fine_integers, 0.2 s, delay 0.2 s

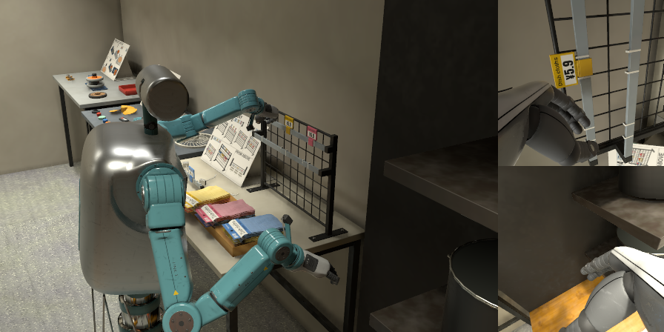R 455 -287 198, 26 70 -67, 81 -53 -25, 96, tips 15 -12 123, 21 106 124, 4 106 125. L 560 495 380, 0 80 -61, -100 -2 -3, 22, tips 15 -28 124, 21 -65 125, 4 -65 125. Base. Camera -63 -1450 1005, 26 89 -37, 96 -28 0
45511,-28675,19760,-22105,-10410,-7727,9600,1501,-1200,12308,2122,10562,12426,404,10632,12533,55990,49516,38034,-16981,16309,8089,2179,1488,-2828,12431,2096,-6509,12541,415,-6507,12506,0,0,0

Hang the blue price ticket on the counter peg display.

45533,-28699,19742,-22104,-10413,-7729,9600,1500,-1198,12308,2123,10560,12426,403,10630,12534,56029,49545,38032,-16989,16308,8097,2205,1500,-2799,12435,2100,-6516,12540,417,-6515,12503,-533,4006,685
